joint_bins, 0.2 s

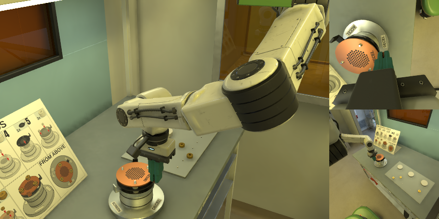R joints -84 79 118 108 -70 -67 66, 644 177 123, 1 -1 -100, -99 12 -1, 4. Torso joints 550. Base. Camera 397 835 688, 29 -85 -45, -95 -32 0

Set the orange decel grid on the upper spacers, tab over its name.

128 128 128 128 128 128 128 42 128 128 128 128
